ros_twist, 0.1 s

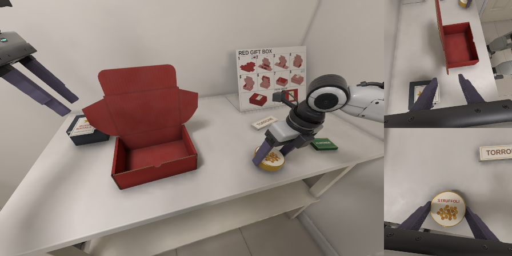R 385 -364 24, 17 0 -99, 2 -100 0, 93. L 572 202 218, 0 -41 -91, -100 -3 1, 60. Base. Head -16 39. Camera 152 -24 410, 75 -22 -63, -28 -96 0

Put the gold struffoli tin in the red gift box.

right_twist: {linear: {x: 0.006, y: 0.040, z: 0.114}, angular: {x: 0.00, y: 0.00, z: 0.00}}
right_gripper: {position: 0.089}
left_twist: {linear: {x: 0.000, y: 0.000, z: 0.000}, angular: {x: 0.00, y: 0.00, z: 0.00}}
left_gripper: {position: 0.060}
cmd_vel: {linear: {x: 0.000, y: 0.000}, angular: {z: 0.00}}
head: {pan: 0.00, tilt: 0.00}
